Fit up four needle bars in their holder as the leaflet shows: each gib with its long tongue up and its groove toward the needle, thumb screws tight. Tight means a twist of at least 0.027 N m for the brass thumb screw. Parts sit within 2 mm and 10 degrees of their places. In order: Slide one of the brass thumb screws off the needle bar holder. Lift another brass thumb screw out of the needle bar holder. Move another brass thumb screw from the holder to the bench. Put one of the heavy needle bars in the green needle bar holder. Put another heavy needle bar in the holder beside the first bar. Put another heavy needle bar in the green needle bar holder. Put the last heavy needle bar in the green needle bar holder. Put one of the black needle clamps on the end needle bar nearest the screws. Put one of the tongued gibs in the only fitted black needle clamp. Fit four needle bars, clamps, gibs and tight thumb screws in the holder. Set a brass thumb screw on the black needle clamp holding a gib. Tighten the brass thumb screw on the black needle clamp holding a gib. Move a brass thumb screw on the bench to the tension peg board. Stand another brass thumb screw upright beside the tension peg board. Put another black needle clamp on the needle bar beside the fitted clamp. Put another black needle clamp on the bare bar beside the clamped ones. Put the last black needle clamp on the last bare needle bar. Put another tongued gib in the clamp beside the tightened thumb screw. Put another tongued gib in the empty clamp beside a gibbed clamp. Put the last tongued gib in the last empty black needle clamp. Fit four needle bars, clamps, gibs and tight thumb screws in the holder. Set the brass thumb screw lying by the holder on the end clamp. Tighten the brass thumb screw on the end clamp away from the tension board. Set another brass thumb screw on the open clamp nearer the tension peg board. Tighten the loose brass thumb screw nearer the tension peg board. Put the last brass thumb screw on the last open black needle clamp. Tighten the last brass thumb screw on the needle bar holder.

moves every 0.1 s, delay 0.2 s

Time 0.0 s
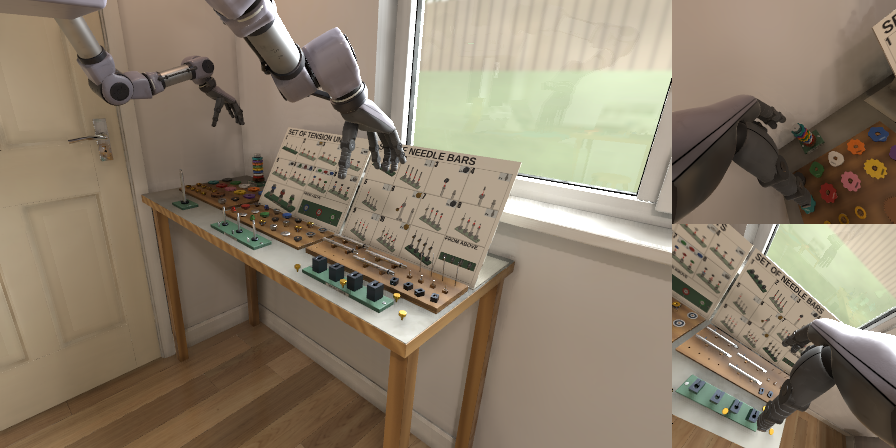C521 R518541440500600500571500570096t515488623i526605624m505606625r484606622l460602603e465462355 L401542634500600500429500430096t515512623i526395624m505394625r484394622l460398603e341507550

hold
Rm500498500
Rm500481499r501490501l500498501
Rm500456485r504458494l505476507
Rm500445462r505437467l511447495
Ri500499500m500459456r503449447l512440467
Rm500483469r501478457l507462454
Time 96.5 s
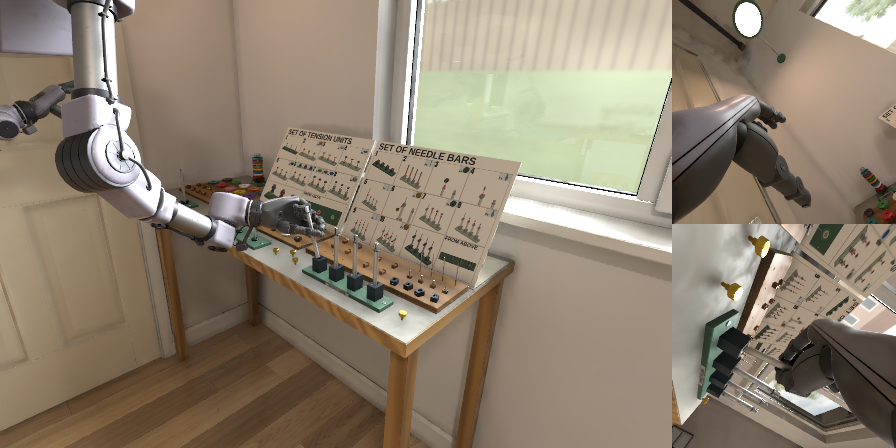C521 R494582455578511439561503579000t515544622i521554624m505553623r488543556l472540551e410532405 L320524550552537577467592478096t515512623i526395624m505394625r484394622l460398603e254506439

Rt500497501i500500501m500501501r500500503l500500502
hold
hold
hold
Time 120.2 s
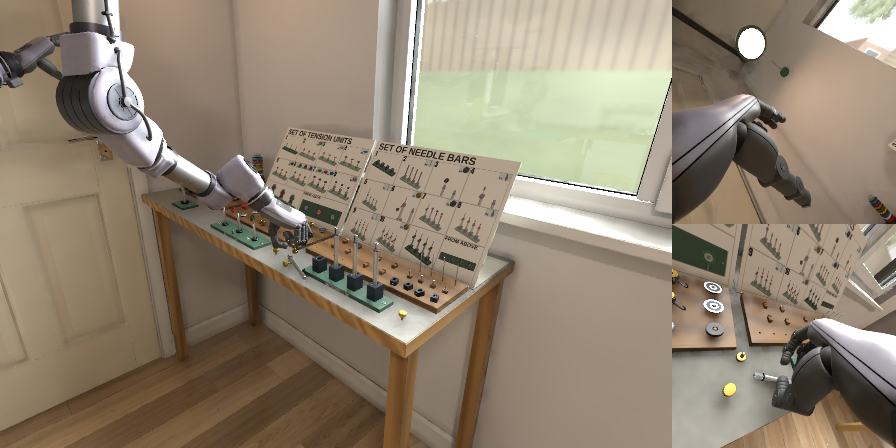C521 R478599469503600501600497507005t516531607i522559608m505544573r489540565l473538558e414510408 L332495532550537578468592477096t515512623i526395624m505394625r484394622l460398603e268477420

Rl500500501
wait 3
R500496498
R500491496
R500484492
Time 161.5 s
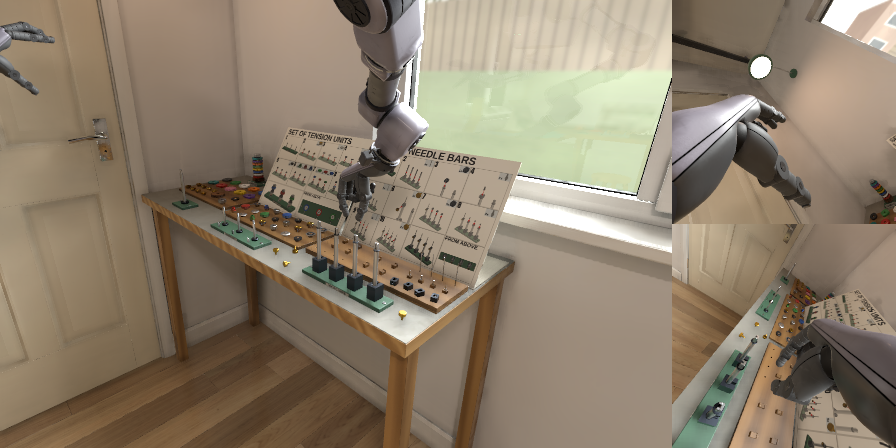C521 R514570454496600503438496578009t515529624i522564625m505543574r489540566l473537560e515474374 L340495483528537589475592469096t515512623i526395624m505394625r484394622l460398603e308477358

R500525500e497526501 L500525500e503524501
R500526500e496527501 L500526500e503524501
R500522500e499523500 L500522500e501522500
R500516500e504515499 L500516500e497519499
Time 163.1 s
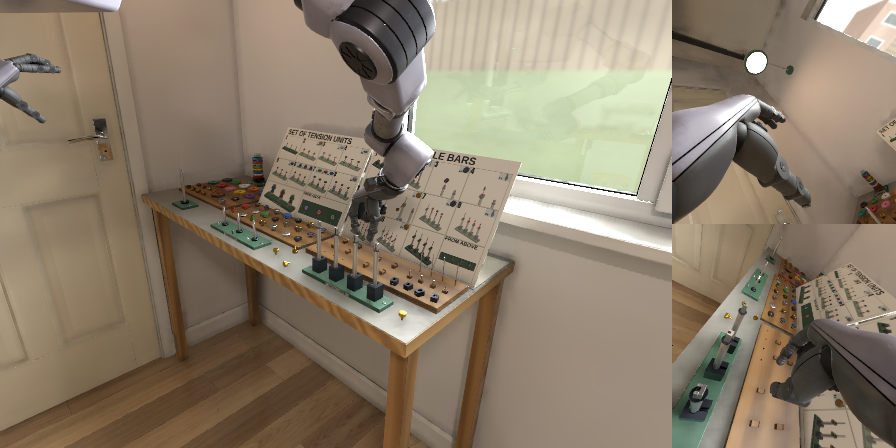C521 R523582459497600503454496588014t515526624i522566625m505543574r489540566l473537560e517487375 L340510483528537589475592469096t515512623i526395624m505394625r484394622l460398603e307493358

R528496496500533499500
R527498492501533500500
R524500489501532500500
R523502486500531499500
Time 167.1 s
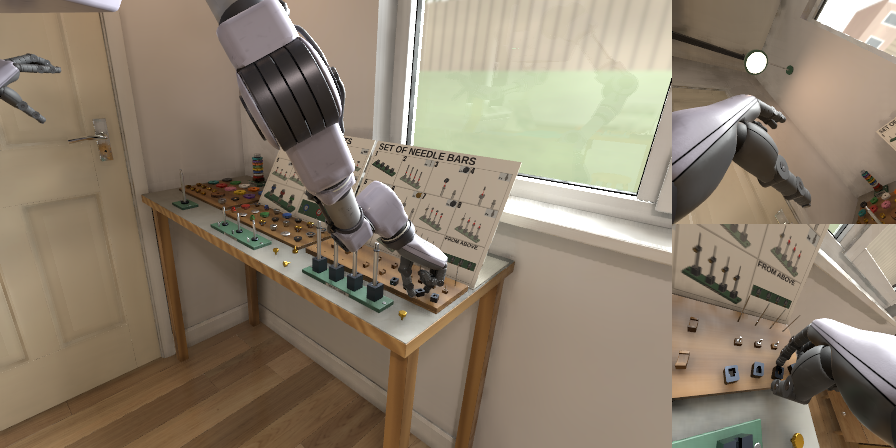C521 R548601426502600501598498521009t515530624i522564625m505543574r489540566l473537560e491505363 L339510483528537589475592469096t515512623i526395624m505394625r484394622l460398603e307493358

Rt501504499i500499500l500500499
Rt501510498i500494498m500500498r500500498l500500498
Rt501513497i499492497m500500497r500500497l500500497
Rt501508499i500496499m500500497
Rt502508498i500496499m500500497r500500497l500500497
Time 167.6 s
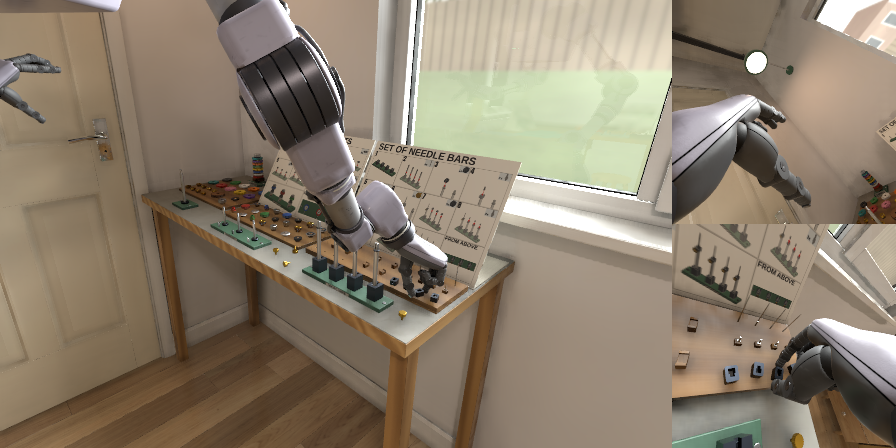C521 R548601426502600501598498521007t515530624i522561625m505543573r489540566l473537559e491505363 L339510483528537589475592469096t515512623i526395624m505394625r484394622l460398603e307493358

Rt502509498i499495498m500500497r500500497
Rt502510497i499494497m500500497l500500498
Ri499493498m500500497r500500497l500501498
Rt502511497m500500497l500501498
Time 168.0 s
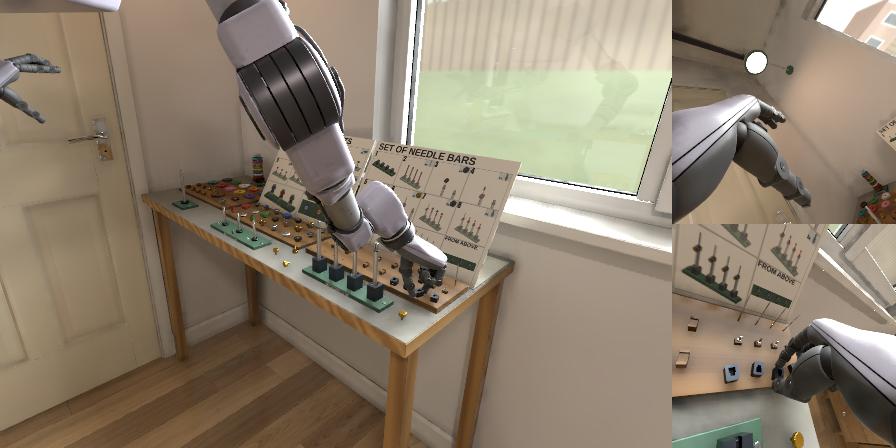C521 R548602426502600501598498521005t514532624i522560625m505543569r489541562l473537555e491505363 L339510483528537589475592469096t515512623i526395624m505394625r484394622l460398603e307493358

R501499500t503512497i500493498m500500497r500501497l500501498
R501497500m500500497l500501498
R501494501t503511497m500501498r500501498
R500487501t502507498i499495498r500501498l500501499
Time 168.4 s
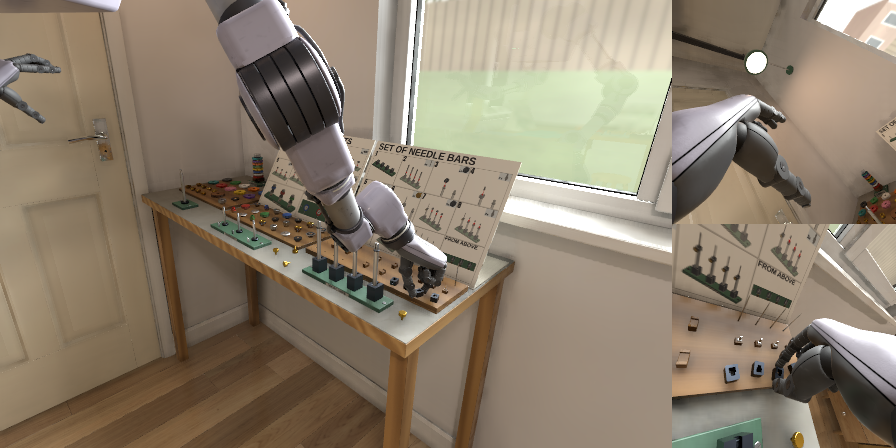C521 R548601426502600501598498521005t514532624i522560625m505543565r488541558l473538553e491505363 L339510483528537589475592469096t515512623i526395624m505394625r484394622l460398603e307493358

R497479501t502503499i500498499m500501500r500501500l500501500
R492469503500498500500t502502499m500500502r500500502l500500501
R485460508500496500500t501503499i499496499m500500503l500500502
R474455513500494500500t501505499i500494498
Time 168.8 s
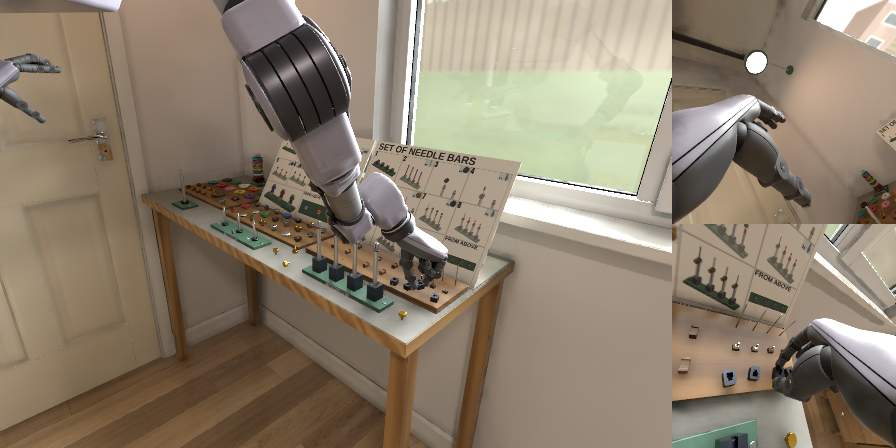C521 R548596426502600501598498521005t515533624i522561625m505544564r488542556l472540551e494501360 L339510483528537589475592469096t515512623i526395624m505394625r484394622l460398603e307493358

R464455518500493500500t500507499i499493498m500501500
R455461522500492501500t501508498i499492497m500500498r500500499l500500499
R448468525500491501500t501509497i499491497r500501498l500500498
R444477527500491501500t502510497i499490497m500500498l500501498
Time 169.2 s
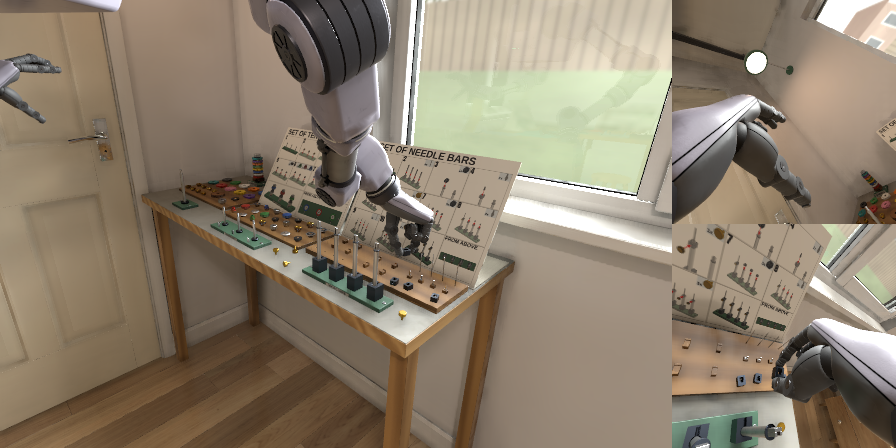C521 R538578432503600501596497528005t515533624i522561625m505545566r488542558l472540553e502488354 L340510483528537589475592469096t515512623i526395624m505394625r484394622l460398603e307493358

R442484529500491500500
R442492529500490500500r500500499
R446498527500490500500t502509498i499492497m500500499
R456504522500491501500t502507498i499493498
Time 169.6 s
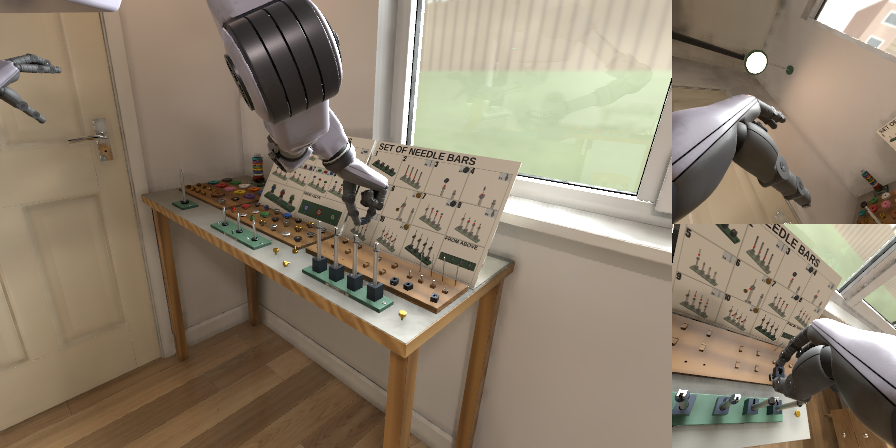C521 R516567443502600501591497540004t514533624i522560625m505545564r488543556l472540551e487500352 L340510483528537589475592469096t515512623i526395624m505394625r484394622l460398603e308493358

R468507516500493501500t502506498i499494498
R482508509500496500500t502505499i499496499m500500501r500500501
R491507504500498500500t502503499i500497499m500500502r500499502l500499501
R498504501m500499503r500499503l500499502
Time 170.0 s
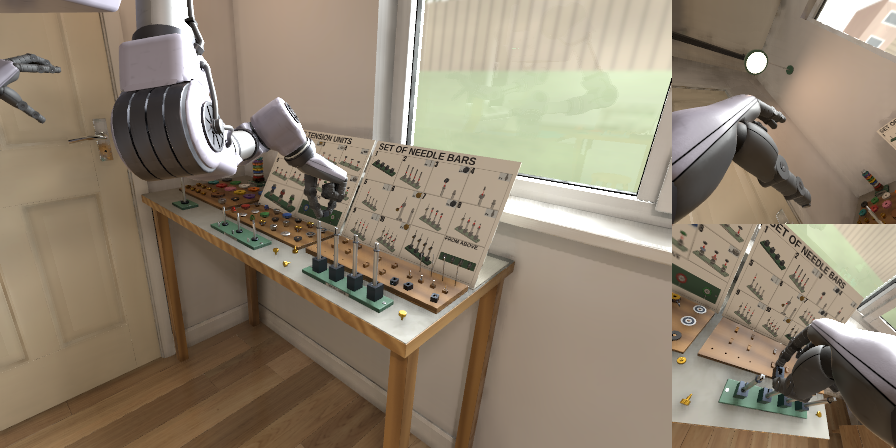C521 R497568453502600501586498552004t514533624i522561625m505545563r488543556l472540551e457515359 L339510483528537589475592469096t515512623i526395624m505394625r484394622l460398603e308493358

Rm500499503
Rl500499502
hold
hold
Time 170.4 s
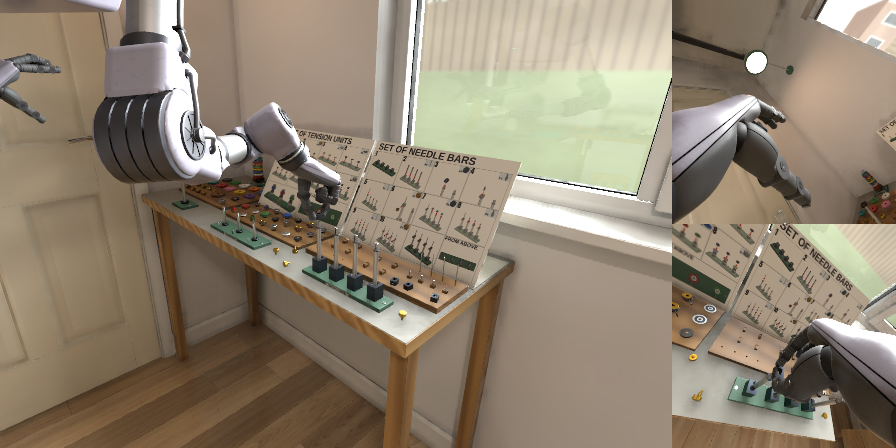C521 R495570454502600501585498553005t515532624i522561625m505544566r488542559l472539553e453516361 L340510483528537589475592469096t515512623i526395624m505394625r484394622l460398603e308493358

R500503499502499500500
R500505499503498500500
hold
R501501500
hold
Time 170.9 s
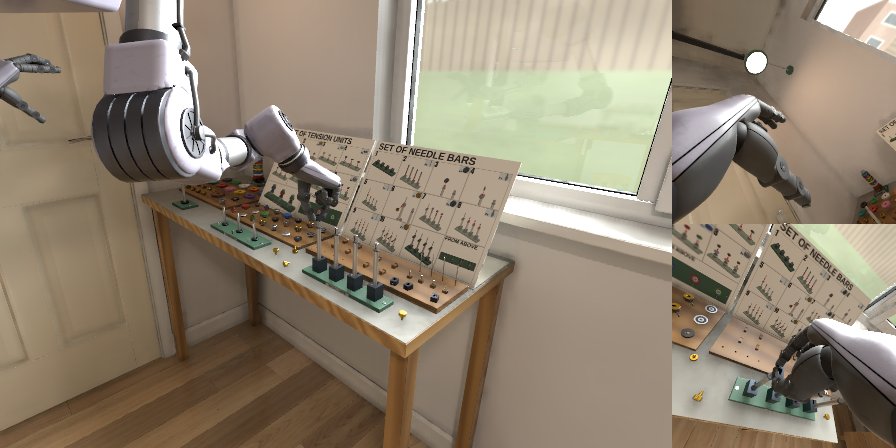C521 R495571453502600503584497554005t515532624i522561625m505544567r488542559l473539554e454516359 L339510483528537589475592469096t515512623i526395624m505394625r484394622l460398603e307493358

hold
R500501500
R500502500
R500502500
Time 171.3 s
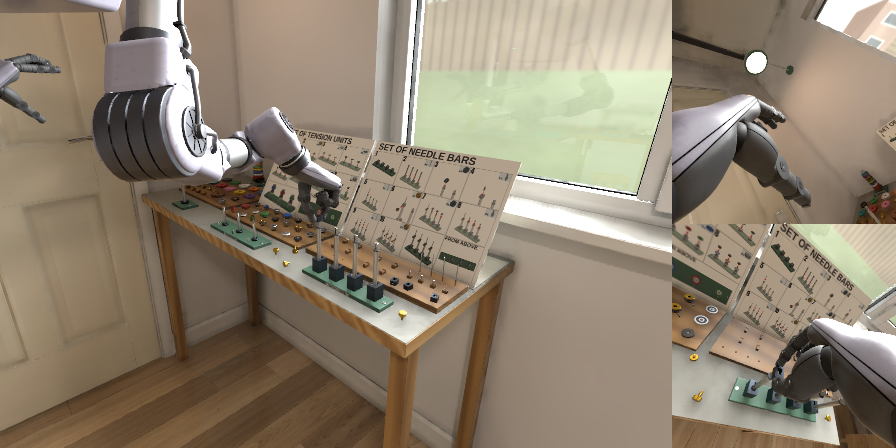C521 R495571453502600504584496554005t515532624i522561625m505544567r488542559l473539554e454515359 L340510483528537589475592469096t515512623i526395624m505394625r484394622l460398603e307493358

R500502500
hold
hold
hold
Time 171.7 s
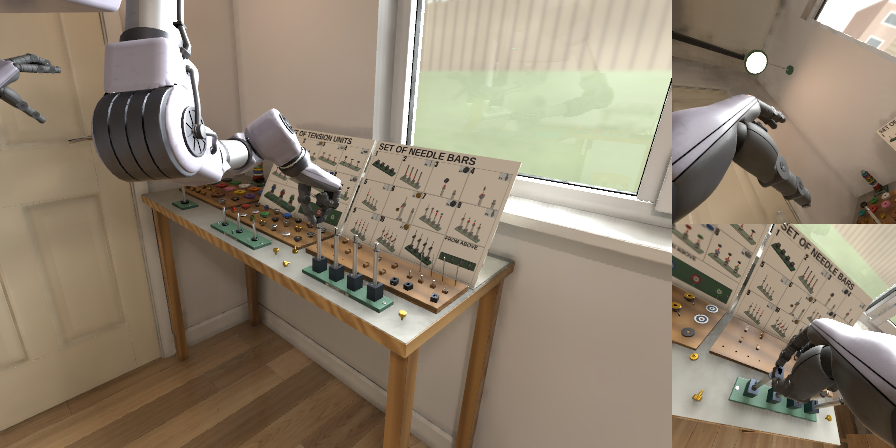C521 R495572453502600504584496554005t515532624i522561625m505544567r488542559l473539554e454515359 L340510483528537589475592469096t515512623i526395624m505394625r484394622l460398603e307493358

R500501500t500504500
R500502500
R500503500
R500504500
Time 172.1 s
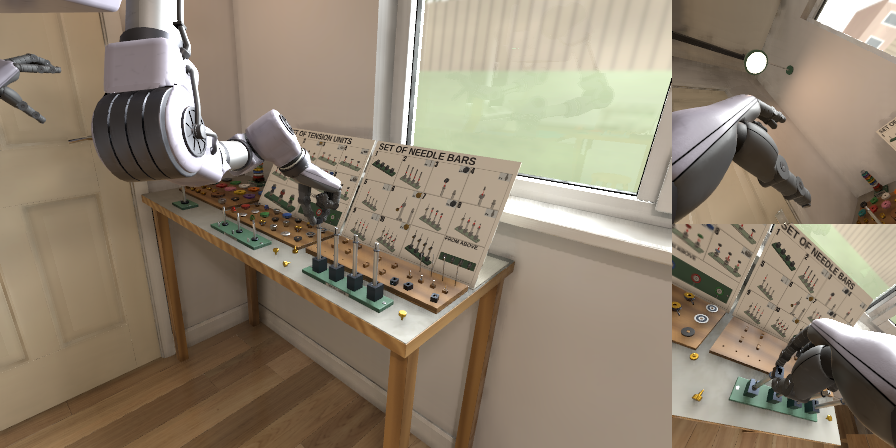C521 R495573453502600504584496554005t515532624i522561625m505544567r488542559l473539554e454515359 L340510483528537589475592469096t515512623i526395624m505394625r484394622l460398603e307493358

R500505500
R500505500
R500504500t501503499i500497499m500500501r500499501
R500503500
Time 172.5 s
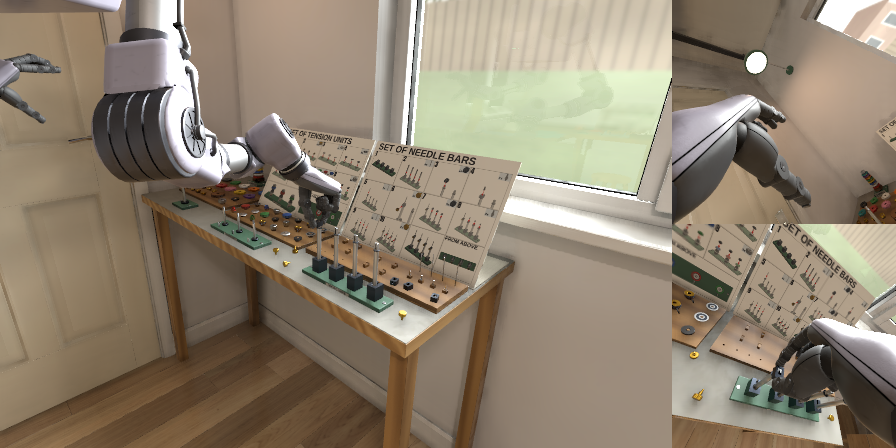C521 R495575453502600504584496554005t515532625i522561625m505544567r488542559l473539554e454516359 L339510483528537589475592469096t515512623i526395624m505394625r484394622l460398603e307493358

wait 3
Rt500502500i500499500
Rt500501500i500499500
Rt500499500i500501500
hold
Rt500498500i500501500
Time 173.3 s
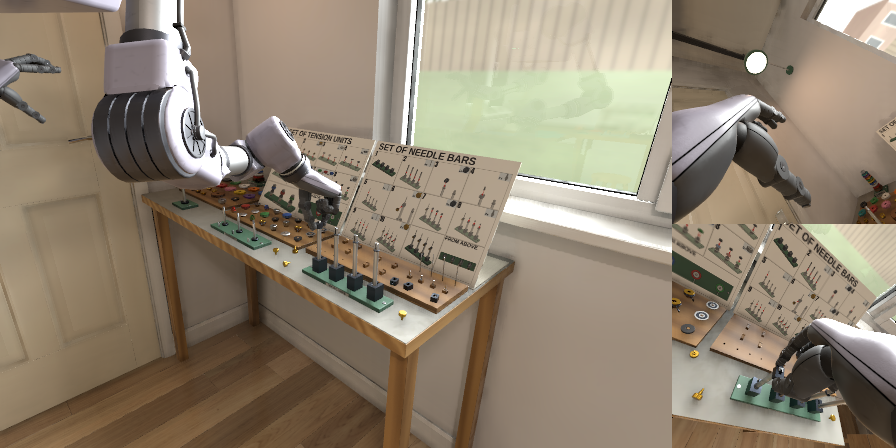C521 R495575453502600504584496554006t514531625i522562625m505544567r489541560l473539554e454516359 L340510483528537589475592469096t515512623i526395624m505394625r484394622l460398603e307493358

Ri500502500
Rt500497500i500504500
Rt500496500m500500502r500500502l500499502
Ri500502500m500500504r500499504l500499503
Rm500500505r500499505l500499504
Rt501499500m500500504l500500503
